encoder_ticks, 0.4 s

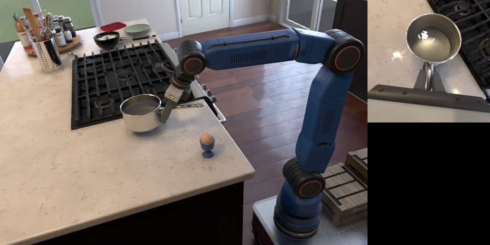R joints 10 -9 98 -12 66 27, 812 -217 979, 37 -26 -89, -56 -83 1, 16. Camera 954 718 1603, -18 -80 -57, -95 29 -10
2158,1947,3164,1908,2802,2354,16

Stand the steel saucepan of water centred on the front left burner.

2158,1939,3153,1899,2800,2355,1
